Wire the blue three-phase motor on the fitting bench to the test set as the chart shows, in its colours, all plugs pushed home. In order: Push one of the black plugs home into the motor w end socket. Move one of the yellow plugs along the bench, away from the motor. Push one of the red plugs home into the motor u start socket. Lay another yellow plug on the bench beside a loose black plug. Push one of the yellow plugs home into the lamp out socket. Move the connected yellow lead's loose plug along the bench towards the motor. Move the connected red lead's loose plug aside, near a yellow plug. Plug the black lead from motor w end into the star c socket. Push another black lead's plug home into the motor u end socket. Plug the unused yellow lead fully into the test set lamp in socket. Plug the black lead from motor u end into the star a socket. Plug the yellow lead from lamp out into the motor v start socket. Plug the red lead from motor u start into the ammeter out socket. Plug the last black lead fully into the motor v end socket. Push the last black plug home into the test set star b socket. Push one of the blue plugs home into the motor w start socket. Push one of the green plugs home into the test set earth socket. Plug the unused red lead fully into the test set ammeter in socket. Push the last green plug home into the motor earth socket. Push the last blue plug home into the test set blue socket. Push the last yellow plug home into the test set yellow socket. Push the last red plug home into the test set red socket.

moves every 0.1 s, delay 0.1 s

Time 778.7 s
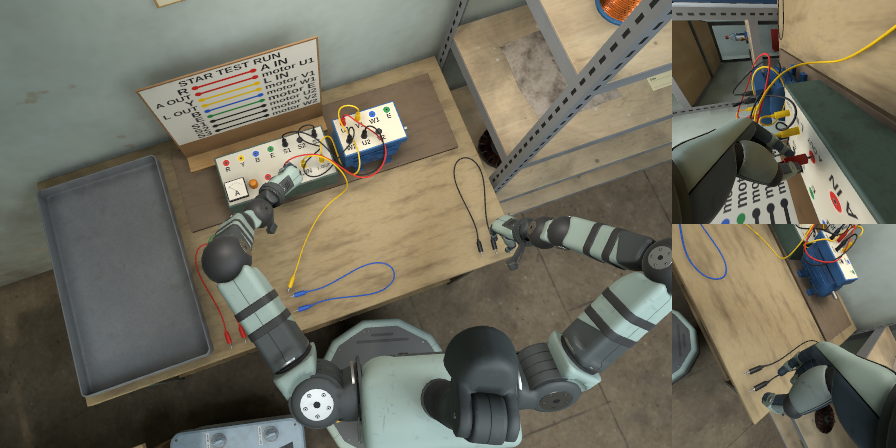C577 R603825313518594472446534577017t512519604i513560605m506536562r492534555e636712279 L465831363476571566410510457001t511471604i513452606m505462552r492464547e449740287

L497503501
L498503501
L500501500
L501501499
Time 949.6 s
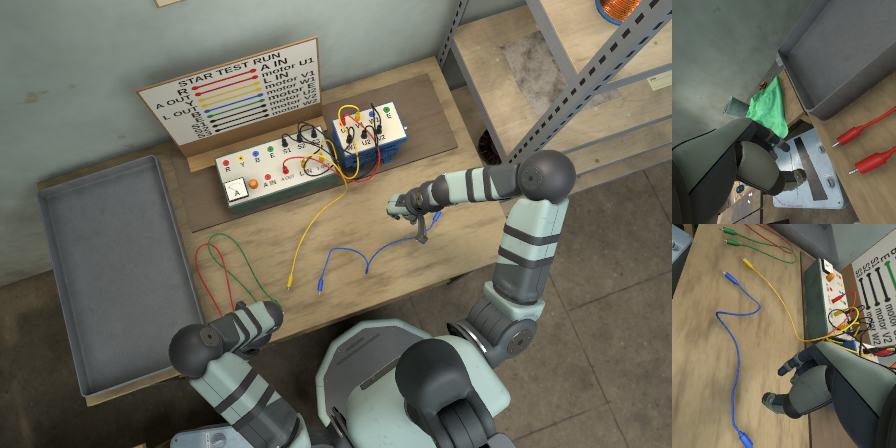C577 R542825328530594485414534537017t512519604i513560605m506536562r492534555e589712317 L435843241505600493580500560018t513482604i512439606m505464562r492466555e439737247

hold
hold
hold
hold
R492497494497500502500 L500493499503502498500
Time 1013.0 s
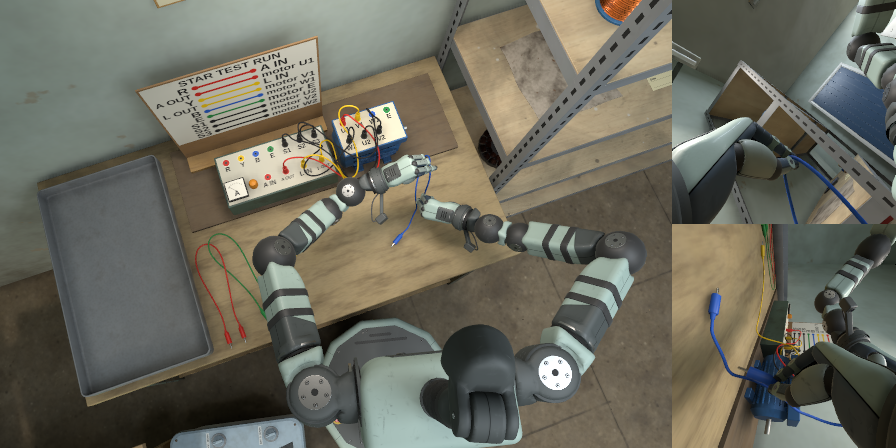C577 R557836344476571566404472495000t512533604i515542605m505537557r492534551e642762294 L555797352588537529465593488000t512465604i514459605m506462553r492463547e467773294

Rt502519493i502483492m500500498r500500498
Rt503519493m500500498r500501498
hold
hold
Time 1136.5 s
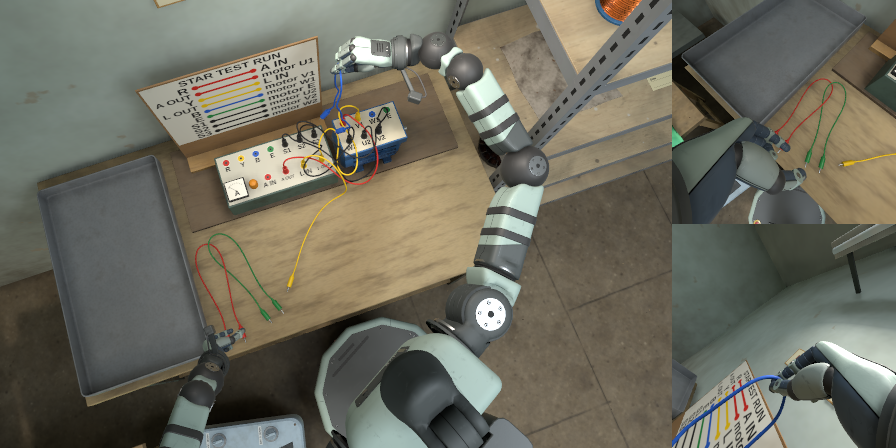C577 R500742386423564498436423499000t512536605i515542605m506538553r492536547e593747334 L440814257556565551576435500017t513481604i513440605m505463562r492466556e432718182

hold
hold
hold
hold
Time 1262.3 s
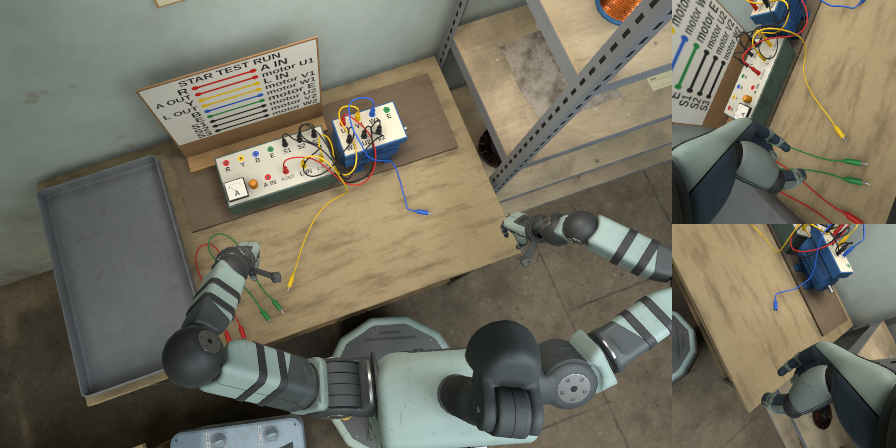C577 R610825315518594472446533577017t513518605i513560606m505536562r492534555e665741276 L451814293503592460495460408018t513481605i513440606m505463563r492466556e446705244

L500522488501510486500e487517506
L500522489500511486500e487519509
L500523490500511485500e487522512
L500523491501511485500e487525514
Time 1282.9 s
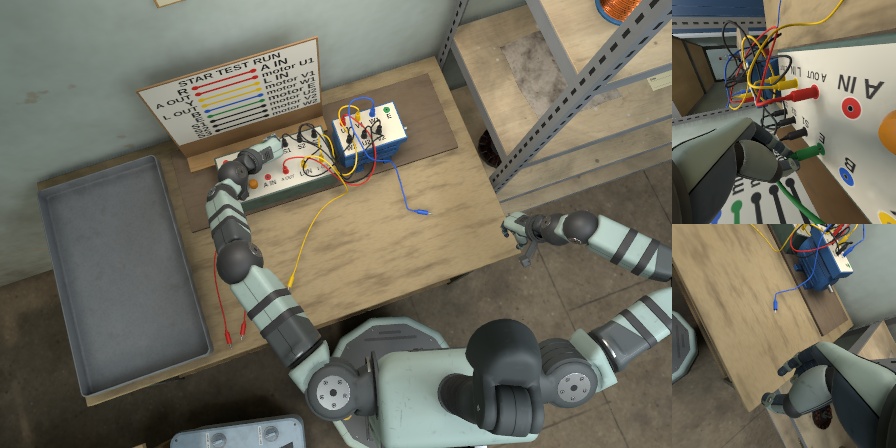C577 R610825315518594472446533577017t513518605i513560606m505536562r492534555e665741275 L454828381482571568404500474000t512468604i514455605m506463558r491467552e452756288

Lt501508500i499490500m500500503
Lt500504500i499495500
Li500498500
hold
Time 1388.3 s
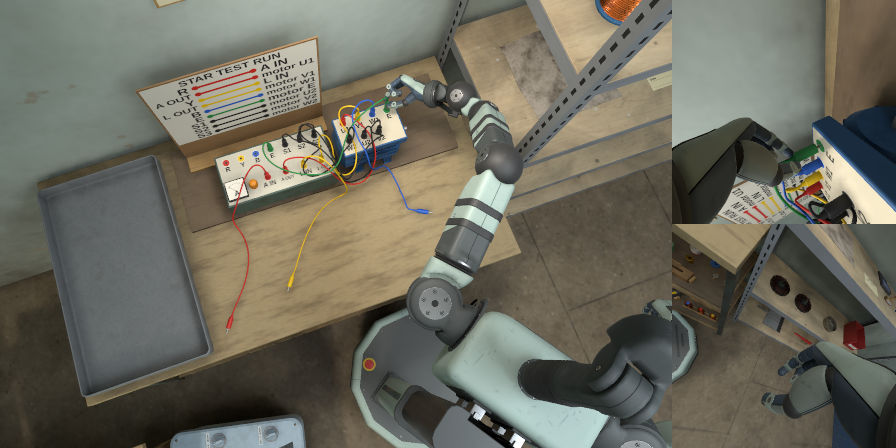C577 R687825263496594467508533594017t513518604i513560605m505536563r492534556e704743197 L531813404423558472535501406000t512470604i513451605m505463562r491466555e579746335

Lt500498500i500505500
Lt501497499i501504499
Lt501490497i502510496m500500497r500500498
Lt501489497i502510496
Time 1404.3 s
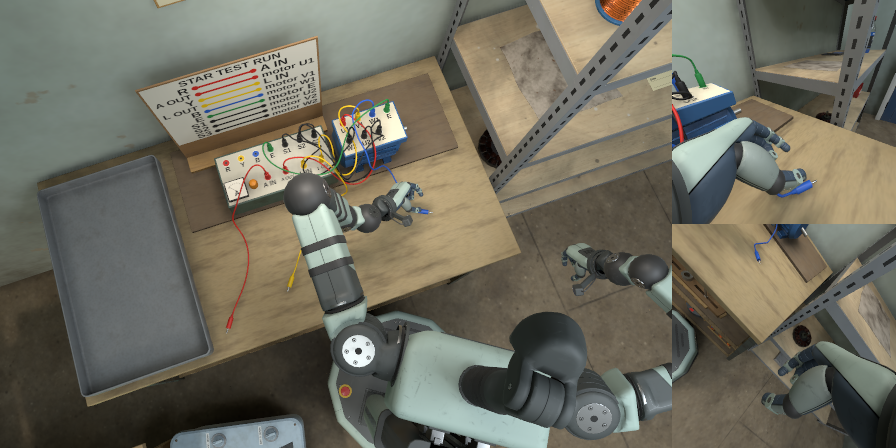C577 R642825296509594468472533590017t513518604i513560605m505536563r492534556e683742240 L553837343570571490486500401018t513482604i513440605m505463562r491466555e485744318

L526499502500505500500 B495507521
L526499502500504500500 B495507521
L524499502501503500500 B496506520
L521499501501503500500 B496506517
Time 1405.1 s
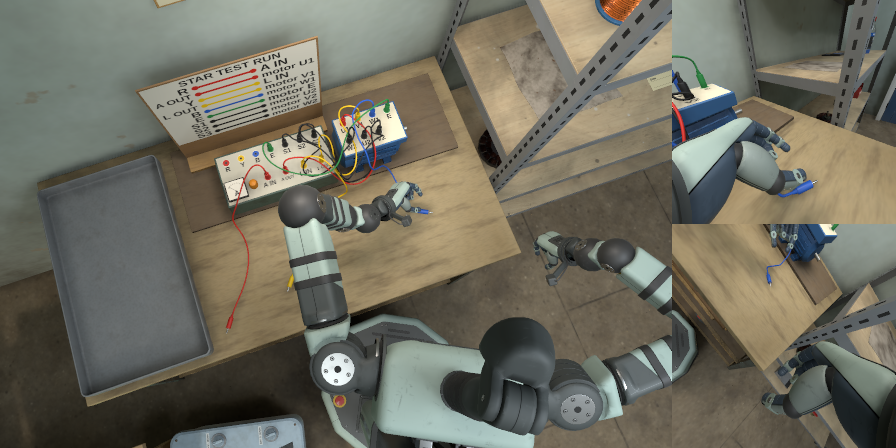C577 R627825303512594469462533586017t513518604i513560605m505536563r492534556e674742253 L552836344570571490486500401018t513482604i513440605m505463562r491466555e483745313

L509500500 B499502507
L505499499500501500500 B499501504
hold
L500499499
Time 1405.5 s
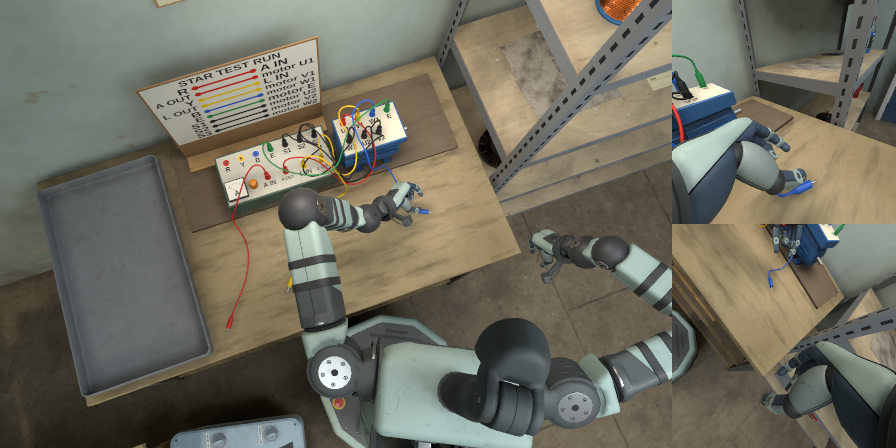C577 R625825304513594469461533586017t513518604i513560605m505536563r492534556e672742255 L553837344570571490486500401018t513482604i513440605m505463562r491466555e483745311

hold
hold
hold
L498506501
L496515502
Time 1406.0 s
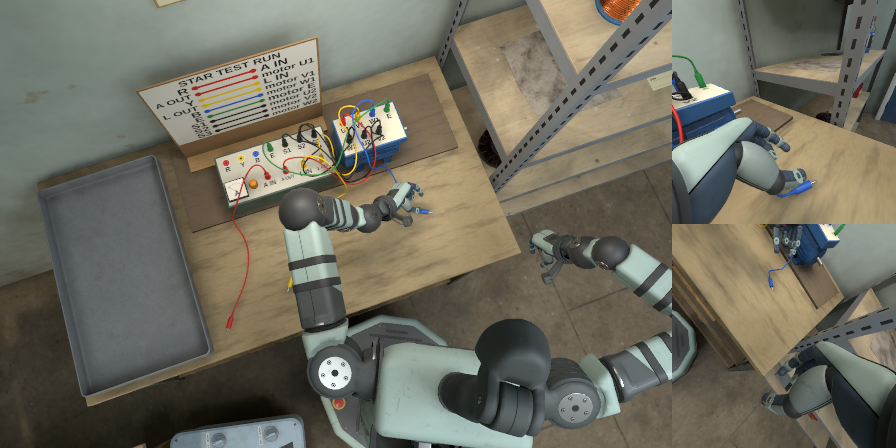C577 R625825304513594469461533586017t513518604i513560605m505536563r492534556e672742255 L553837344569571490486500401018t513482604i513440605m505463562r491466555e483745311

L496527502
L497536501500500499500
L498534500
L499524499
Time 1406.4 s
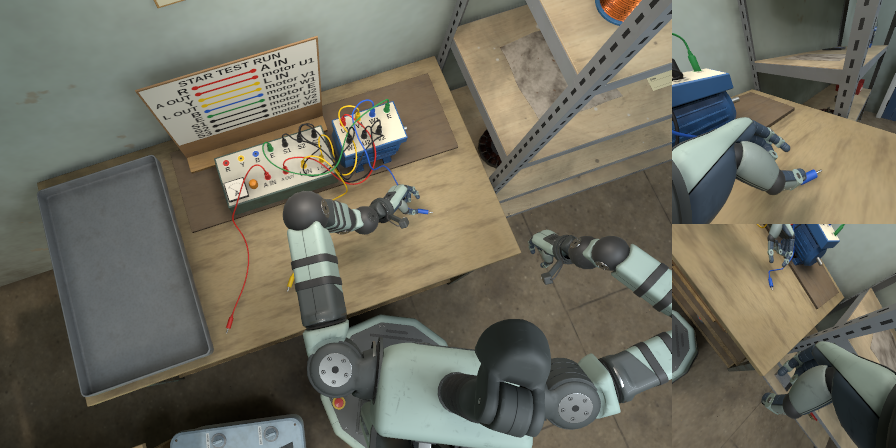C577 R625825304513594469461533586017t513518604i513560605m505536563r492534556e672742255 L552848345570571490486500401018t513482604i513440605m505463562r491466555e484755312

L500512499
hold
hold
L499499499
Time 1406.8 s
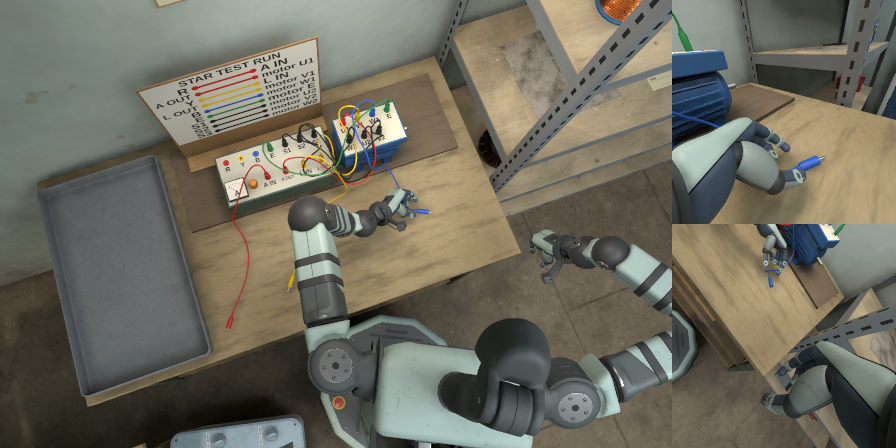C577 R625825304513594469461533586017t513518604i513560605m505536563r492534556e672742255 L552855345570571490485500401018t513482604i513440605m505463562r491466555e486762312

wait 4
L498499499
hold
hold
hold
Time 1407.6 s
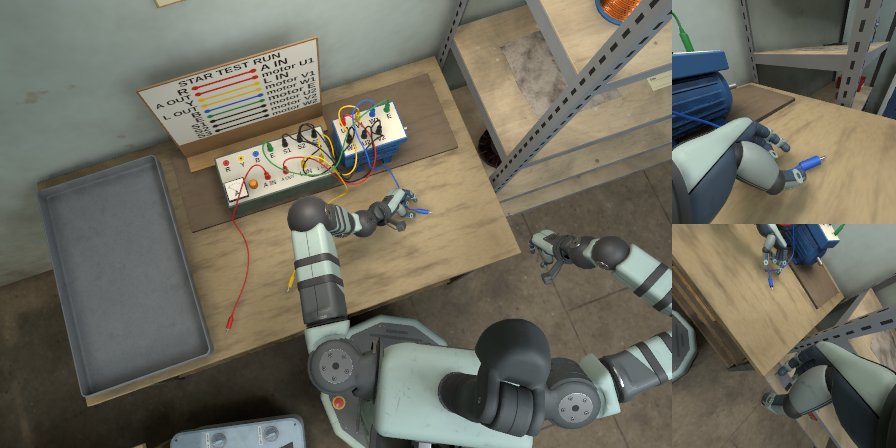C577 R625825304513594469461533586017t513518604i513560605m505536563r492534556e672742255 L551855345570571490486500401018t513482604i513440605m505463562r491466555e485762312

L504502498t500497500i500503500
L509504496500499500500t500496500
L510507496t500499500i500501500
L508509497500499500500t500499500i500501500
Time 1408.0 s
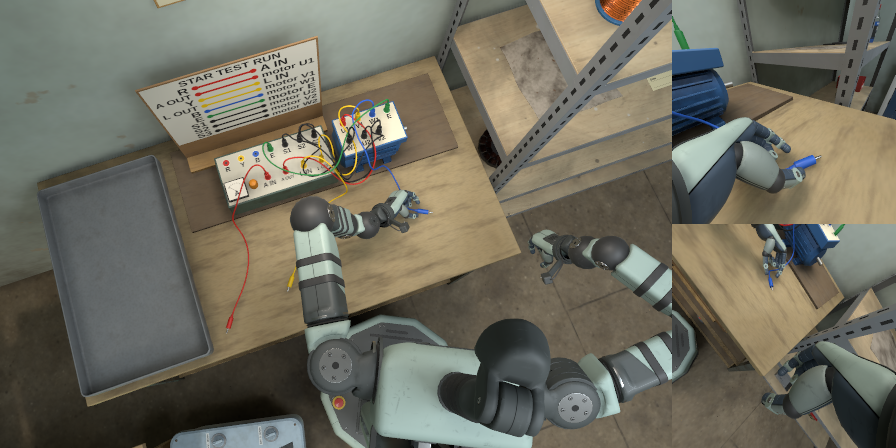C577 R625825304513594469461533586017t513518604i513560605m505536563r492534556e672742255 L554856344570571490486500401014t513479604i513442605m505463562r491466555e487763312

L504509498t500494499i500506499m500500499r500500499
L502508498t500499500i500501500m500501500r501500500
L501504499t500497499i500503499
Lt500502501i500498501r500500501
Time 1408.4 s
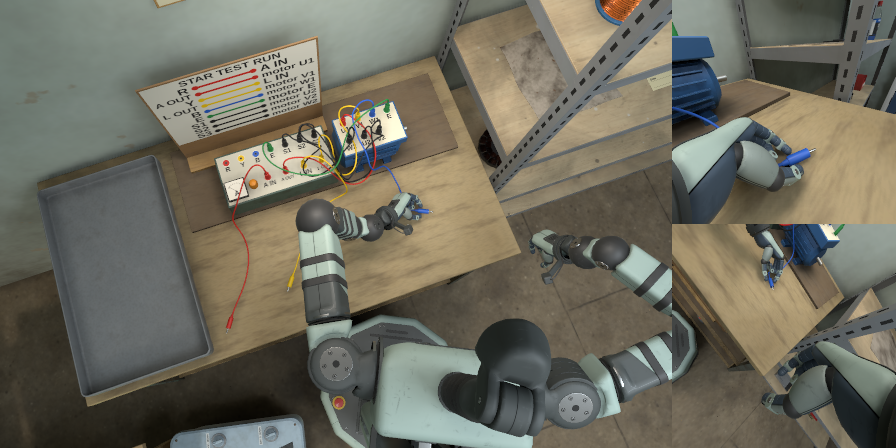C577 R625825304513594469461533586017t513518604i513560605m505536563r492534556e672742255 L556860344570571490487500401009t513476604i513445605m505464562r492466555e489767312

Lt499503501
Lm500499500
Lt499501500i499500500
L499501499t499496500i500504500
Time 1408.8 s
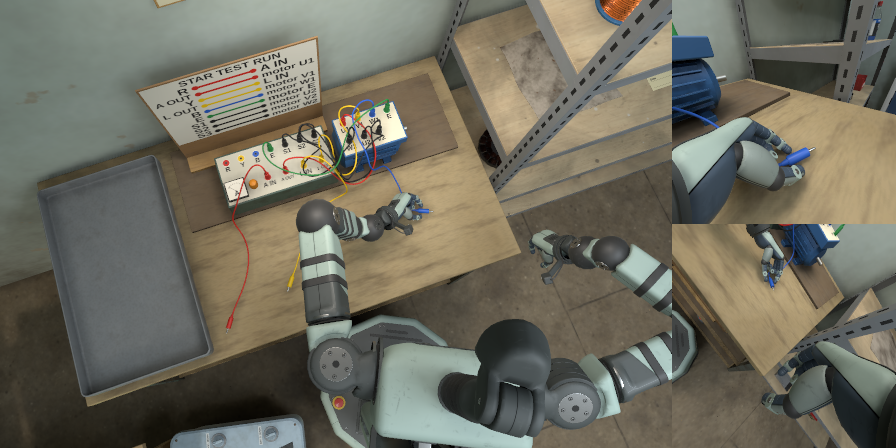C577 R625825304513594469461533586017t513518604i513560605m505536563r492534556e672742255 L556860344570571490487500401011t513477605i513444606m505464562r492466556e489767312

L499502499t499495500i500506500
hold
L499502498500500500500t499495500i500507500
Lt499495500i501507500
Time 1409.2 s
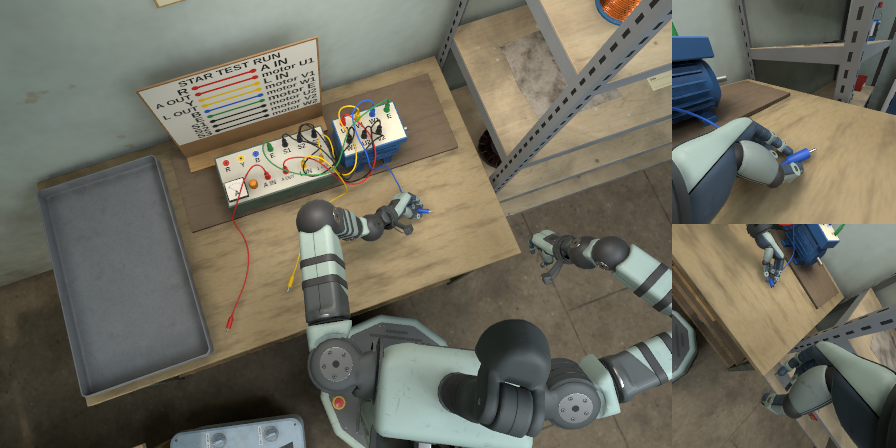C577 R625825304513594469461533586017t513518604i513560605m505536563r492534556e672742255 L556860344570571491487500401005t514473605i513448606m505463562r492466556e489767312

Lt499495500i501508499
Lt499493498i501510497r500500499
Lt500484495i502518494m500500497r500500497
L499502498t501477491i504525489
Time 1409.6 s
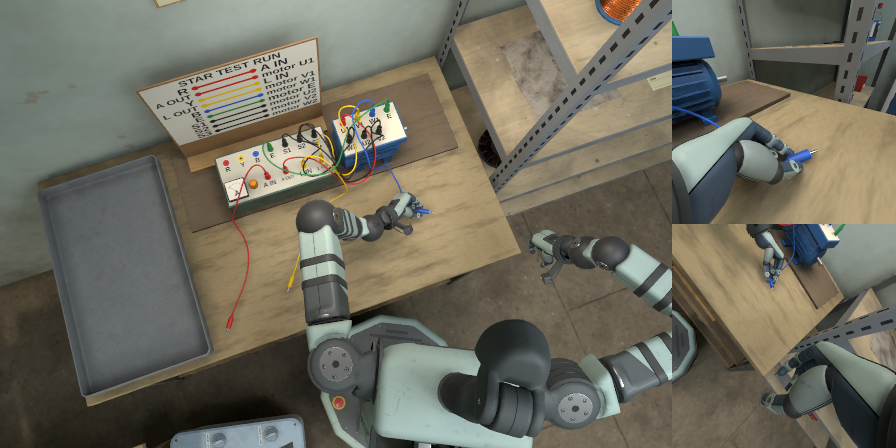C577 R625825304513594469461533586017t513518604i513560605m505536563r492534556e672742255 L556860344571570491487500401002t514472605i513451607m505463562r492466555e489767312

L499495498500499501500
L499484497500497501500m500500497r500500498
L499468499500492500500t501481493i503520492r500500498
L499458498500486499500t501487496i502514495m500500497r500500498
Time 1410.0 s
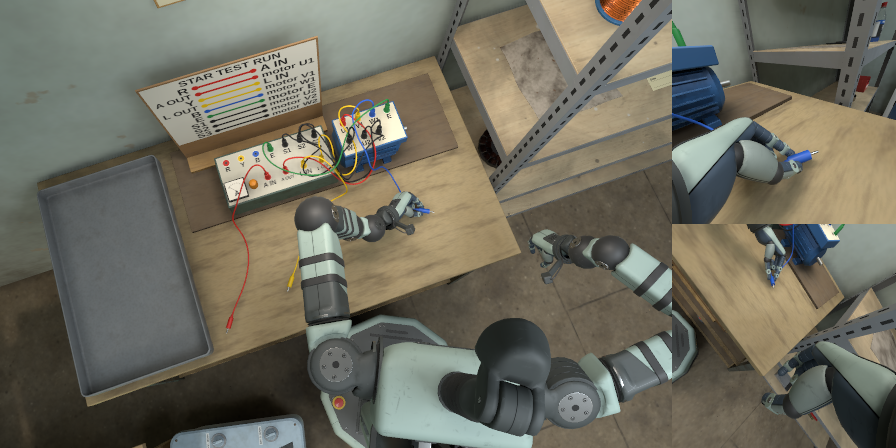C577 R625825304513594469461533586017t513518604i513560605m505536563r492534556e672742255 L556855344570571494491500400001t513471605i514452607m505463558r492466552e489764313

L498453498500482500500t501488496i501513495m500500497r500500498
L496453498500482500500t501486496i501515495r500500498
L495453498500482500500t501484495i502517494m500500498r500500498
L494455498499482500500t502482494i504519493m500500498r500499498
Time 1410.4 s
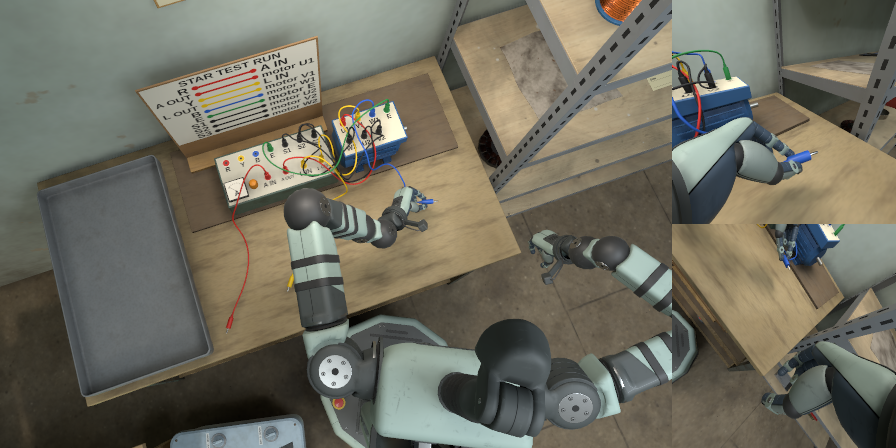C577 R625825304513594469461533586017t513518604i513560605m505536563r492534556e672742254 L555835344570571512517500401002t513471605i513452607m505463555r492466550e485748312

L492458499499483500500t502480492i503521491r500499498
L491462500500484500500t503478491i504523490m500499498e503481496
L490463500501487501500t503477490i505524489r500499499
L488460501503494505500t503477491
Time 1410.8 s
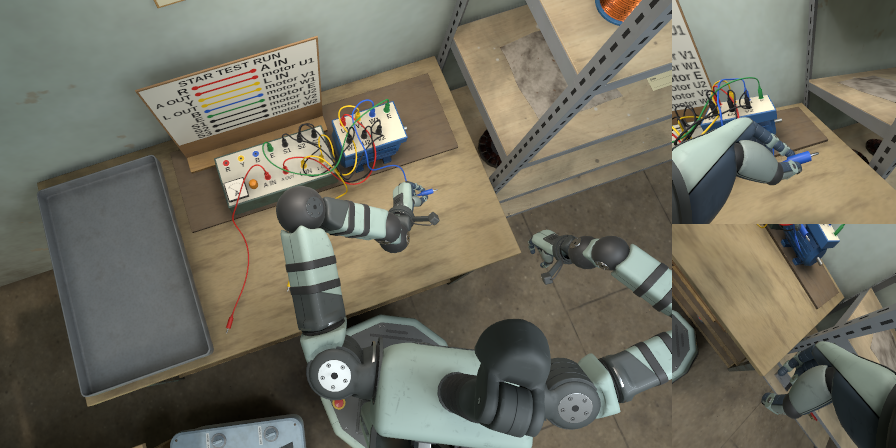C577 R625825304513594469461533586017t513518604i513560605m505536563r492534556e672742255 L552817344565570528540500408002t512471605i513452607m506462553r492465548e483737309

L485457502505502509500r500499499
L481456502506507511500
L479457501507510512500t503480492i504520491e466475476
L477459502507511513500t502486496i502515495e458482473
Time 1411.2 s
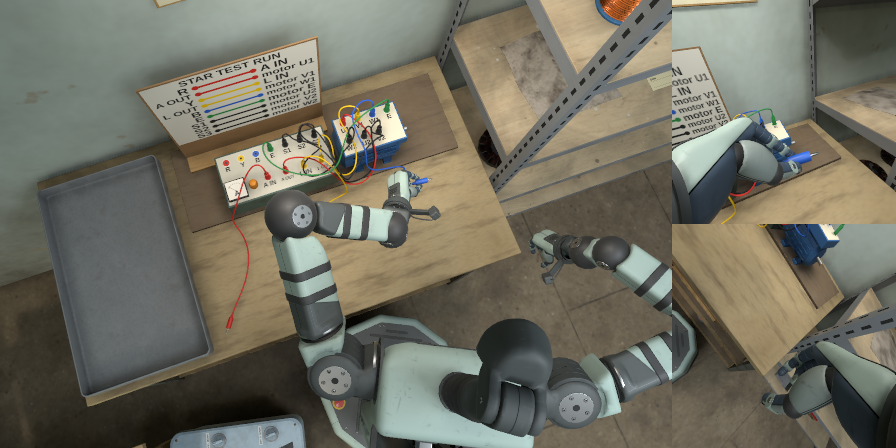C577 R625825304513594469461533586017t513518604i513560605m505536563r492534556e672742255 L545799345557576532535512407002t512471605i513453606m505462552r492464547e479724303

L475459503507512513500t502488496i502513495e456488470
L473461503507512513500e455494467
L471464503507512513500t502487496e457501467
L469465504507512513500i502513496e459507467
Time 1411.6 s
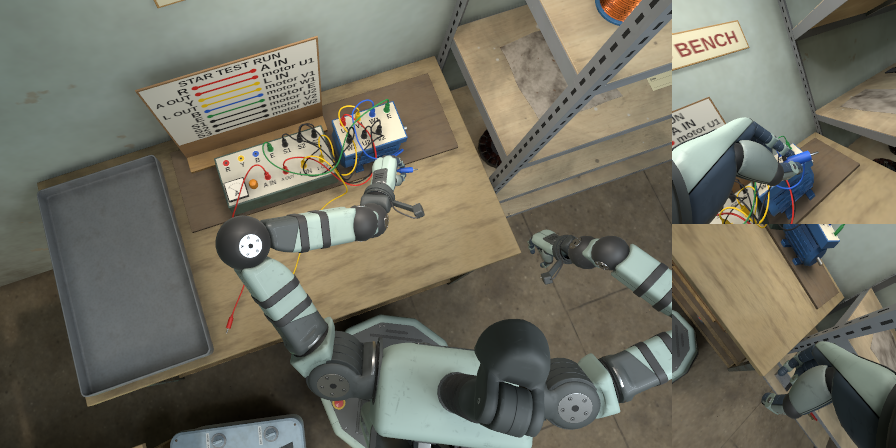C577 R625825304513594469461533586017t513518604i513560605m505536563r492534556e672742255 L534782347547583531514527405003t512472605i513452606m505462552r492464547e460718290

L466467504507512512500
L463471505507511512500
L461474506507511513500
L460479507507512513500
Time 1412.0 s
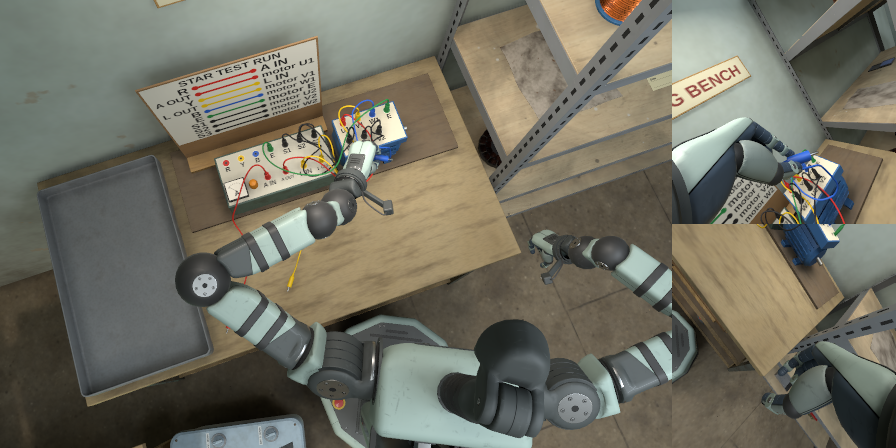C577 R625825304513594469461533586017t513518604i513560605m505536563r492534556e672742255 L518768349537587532492538408002t512472605i513452607m506462552r492464547e443722275

L459483507507512513500t502486496i503515495
L457488508507511513500t502484495i503517494
L455493508507511513500t502482494i503519493
L455498509507512513500t502480493i503521491
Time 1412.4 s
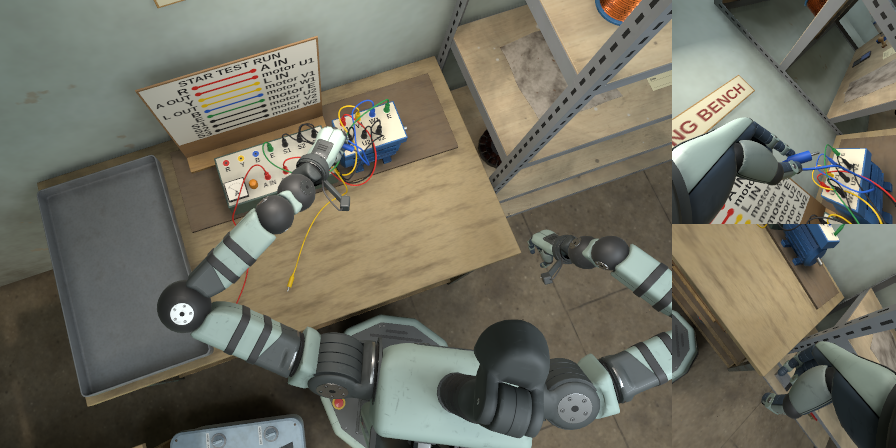C577 R625825304513594469461533586017t513518604i513560605m505536563r492534556e672742255 L500762353526590536468543416002t513471605i514452607m505462552r492464547e433732265

L456502510507512513500t503479492i503522490
L457507511507511513500t503477491i503524489
L458513511507511513500
L460518511507512513500
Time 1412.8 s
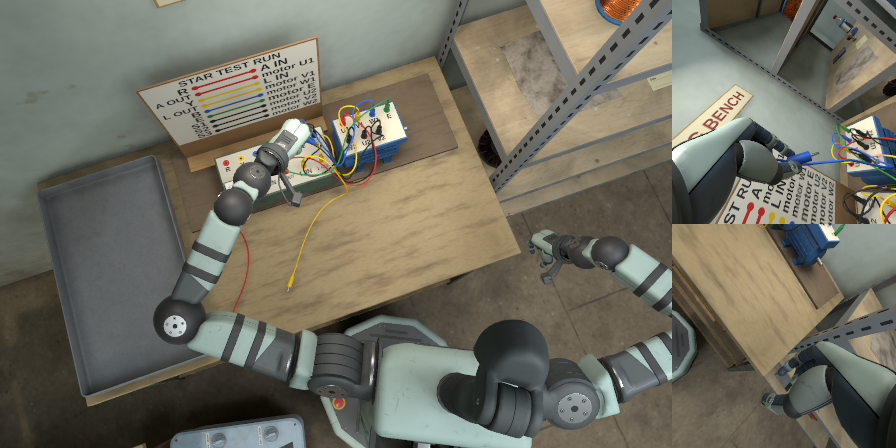C577 R624825304513594469461533586017t513518604i513560605m505536563r492534556e672742255 L480764358516590542446543428002t512472605i514453606m506462552r492464547e429741260

L463522511507512513500t504477491
L466525511508511513500
L467528511507511514500
L470530512507512513500
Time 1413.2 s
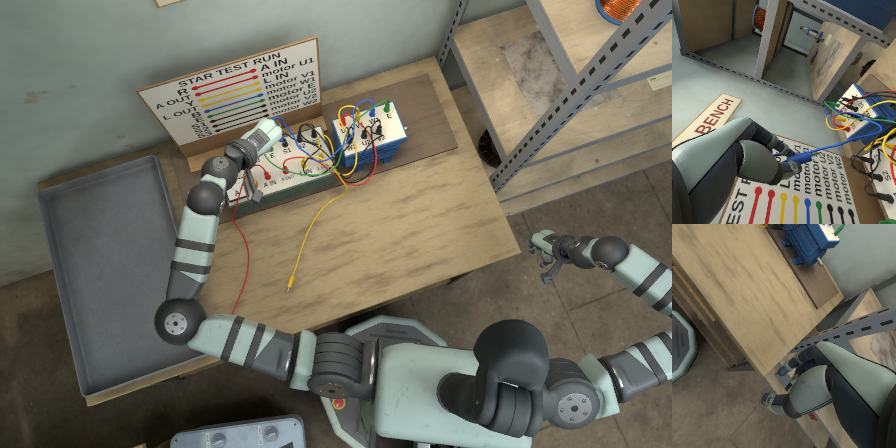C577 R624825304513594469461533586017t513518604i513560605m505536563r492534556e672742255 L464775364507587549426538444002t512472605i514453606m506462552r492464547e428745260

L473533512507512513500
L476536511507511513500
L479537511507511513500
L481539511507512513500
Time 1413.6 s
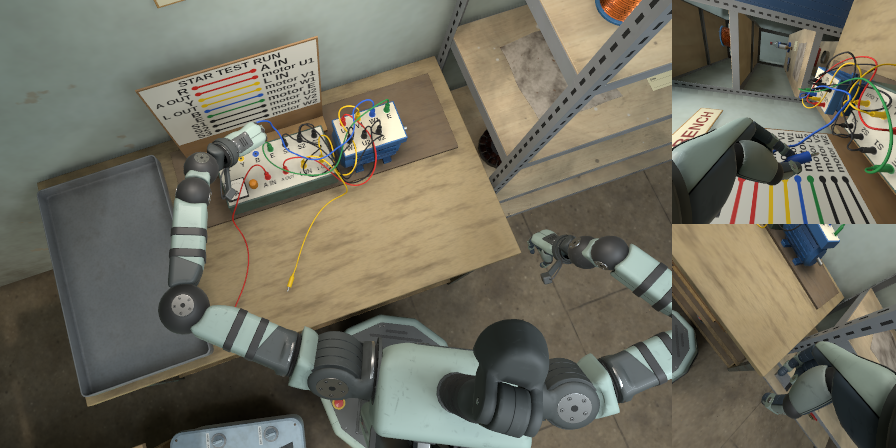C577 R624825304513594469461533586017t513518604i513560605m505536563r492534556e672742255 L452790370500582557411527462002t512472605i514453606m506462552r492464547e430744265

L484541510507512512500
L487543509508512512500
L490542508508511512500
L493540506507510511500t504478492i503521491
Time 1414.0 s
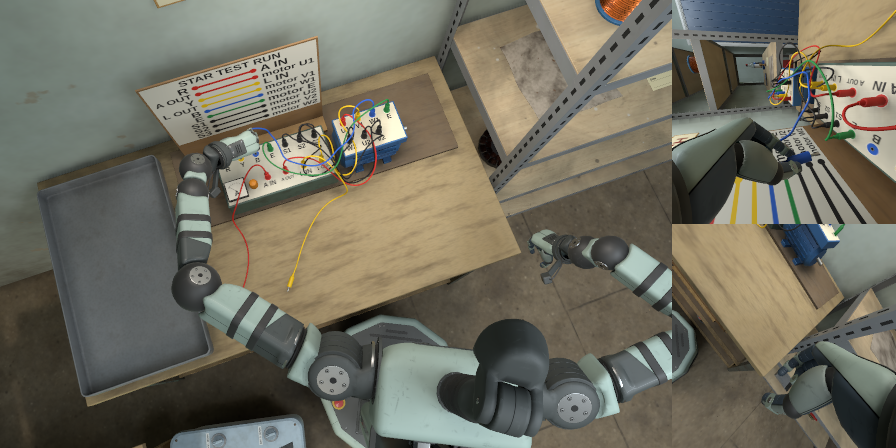C577 R624825304513594469461533586017t513518604i513560605m505536563r492534556e672742255 L444809375497575566402512482002t512472605i514453606m506462552r492464547e434747275

L496536504505509510500t504480493i503519492
L499528501504506507500t504482494i502517493
L501520499t503487496i500513495
L501510498501501501500
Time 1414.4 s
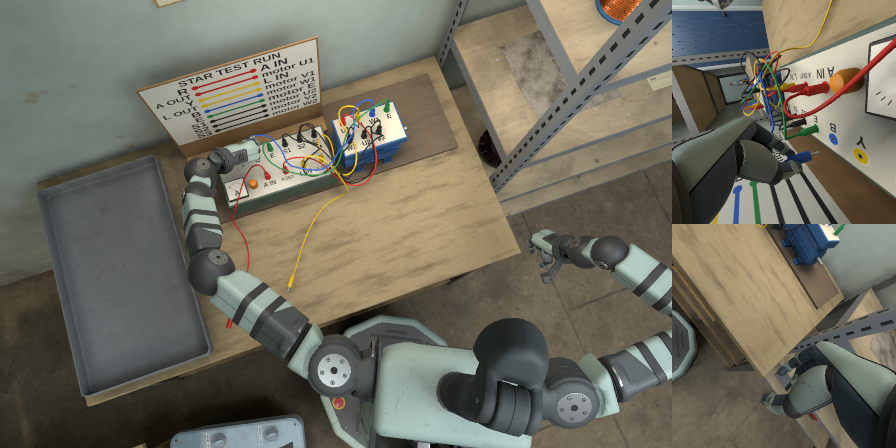C577 R624825304513594469461533586017t513518604i513560605m505536563r492534556e672742255 L442823377496570572400500493002t513472605i513452606m506462552r492464547e439755283

Li502513496
hold
hold
hold
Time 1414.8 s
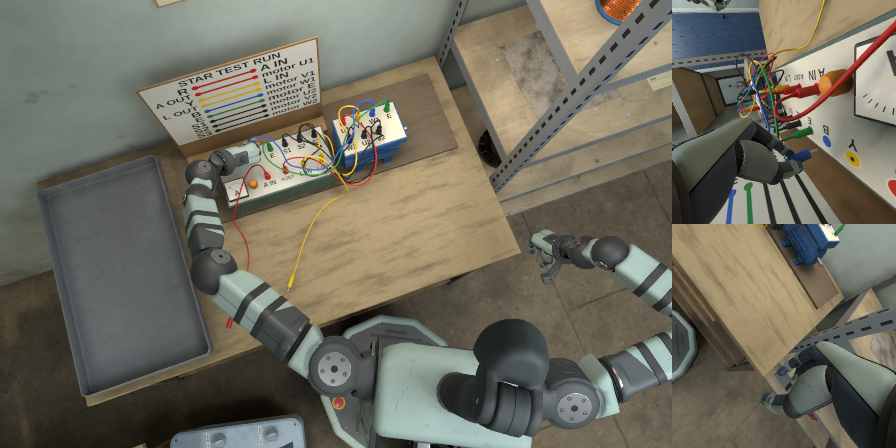C577 R624825304513594469461533586017t513518604i513560605m505536563r492534556e672742255 L442824377496569572400500494002t514472605i513452607m506462552r492464547e439757284

hold
hold
L501498498
L502498498t500487496
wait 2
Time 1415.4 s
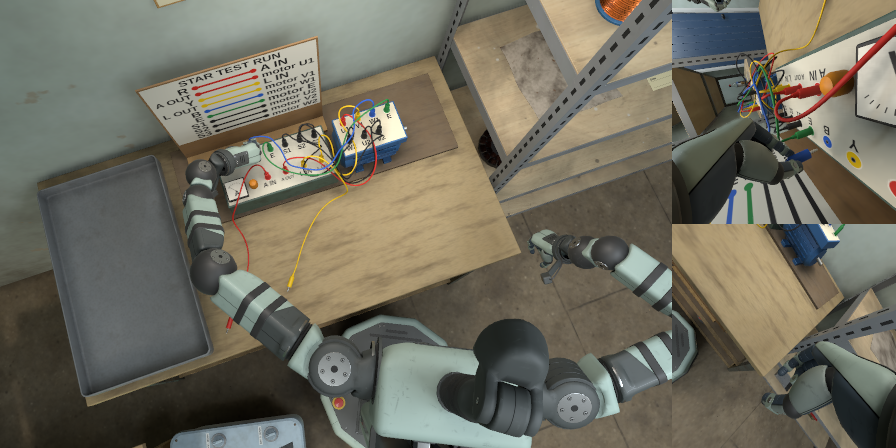C577 R624825304513594469461533586017t513518604i513560605m505536563r492534556e672742255 L443824377496569572400500494002t514472605i513452607m506462552r492464547e439757284

hold
hold
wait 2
L502503498
L504507497
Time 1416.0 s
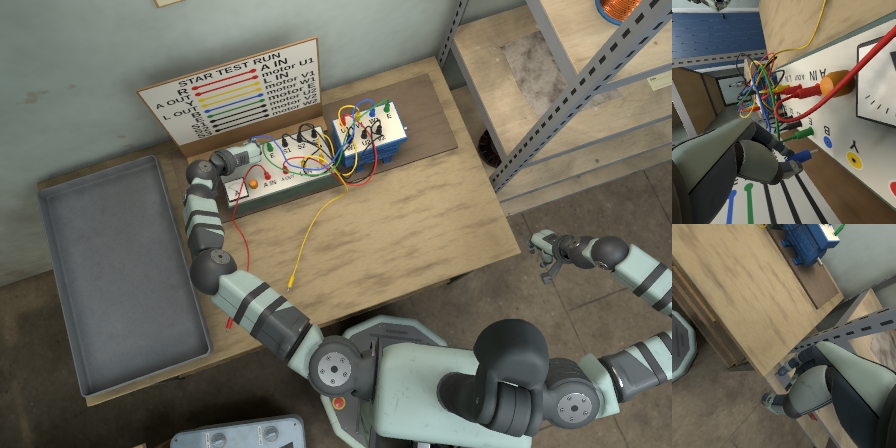C577 R624825304513594469461533586017t513518604i513560605m505536563r492534556e672742255 L443824377496569572400500494002t513472605i513452607m506462552r492464547e439757284

L504509497
L503509498
L501506499
L501503499
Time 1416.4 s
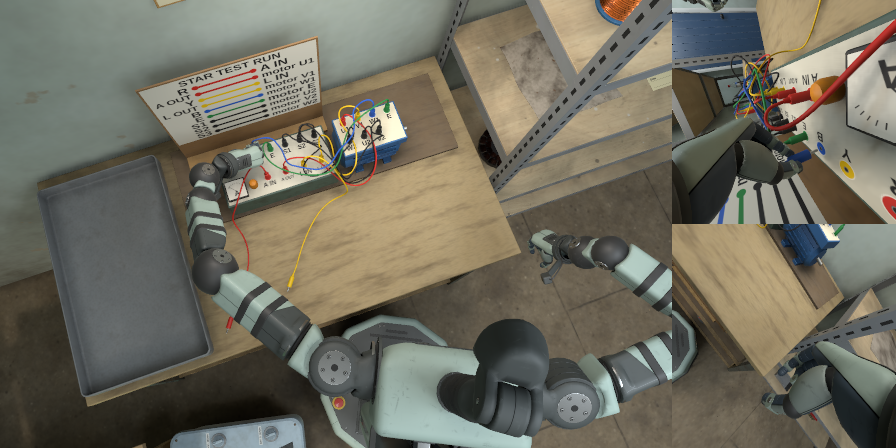C577 R624825304513594469461533586017t513518604i513560605m505536563r492534556e672742255 L444828377496569572400500494002t513472605i513452607m506462552r492464547e440759284

L501502498
L501501498
hold
hold
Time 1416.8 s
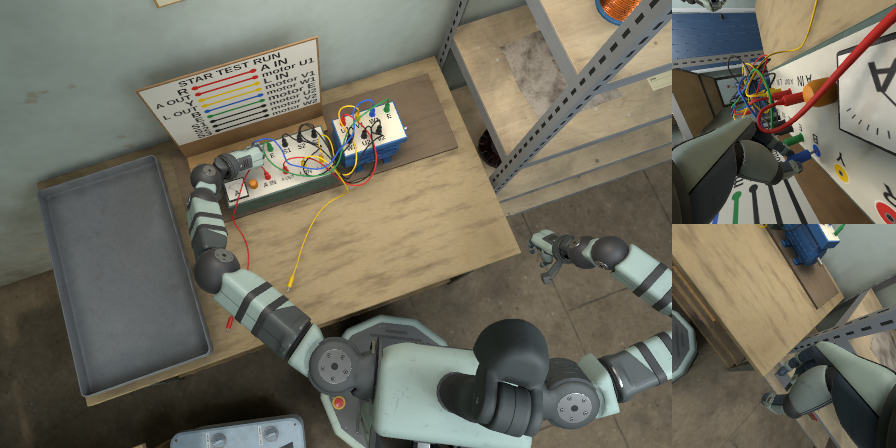C577 R624825304513594469461533586017t513518604i513560605m505536563r492534556e672742255 L444830377496569572400500494002t513472605i513452607m506462552r492464547e440760285

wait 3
L500499498
L500499497
L500500497
L500501498
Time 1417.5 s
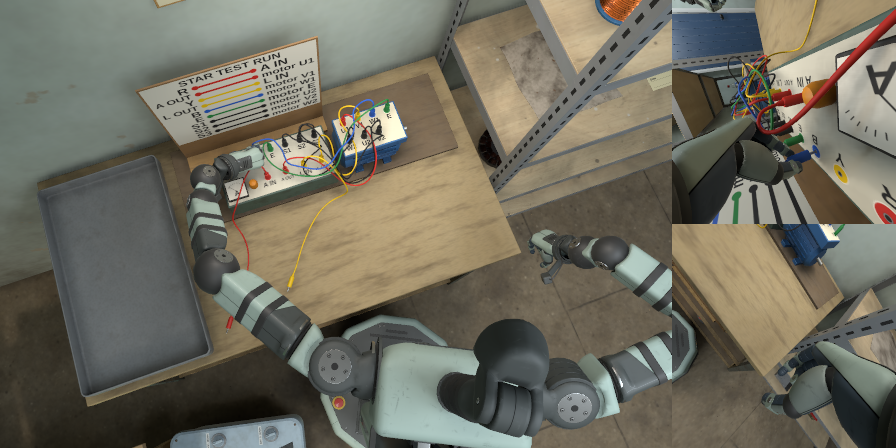C577 R624825304513594469461533586017t513518604i513560605m505536563r492534556e672742255 L444830376496569572400500494002t513472605i513452607m506462552r492464547e440760285

L500502499t500487496i502515495
L500502500t501486496i503516495
L500502499t501484495i503518494
L501502497t502482494i504520493
